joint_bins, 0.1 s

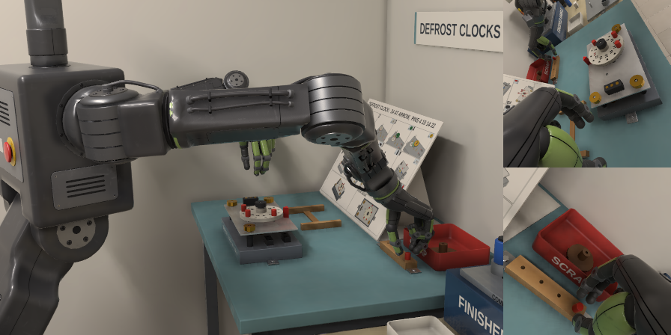R joints 96 39 -123 82 -124 47 -98, 620 -275 42, 1 0 -100, 96 -29 1, 19, tips 15 30 124, 24 64 126, 7 64 125, -10 40 66, -22 39 60. L joints 71 31 -53 58 97 -91 -72, 568 192 130, 1 0 -100, 9 100 0, 47, tips 15 -16 124, 23 -78 126, 6 -78 125, -10 -41 66, -22 -39 60. Torso joints 438. Base. Camera -305 -1091 514, 54 80 -24, 82 -57 -3

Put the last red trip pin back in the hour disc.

127 128 128 127 127 127 129 52 128 128 128 128 128 128 128 128 128 128 128 128 128 128 128 128 128 128 128 128 128 128 126 128 128 128 128 128 128 128 128 128 128 128 128 128 128 128 128 128 128 128
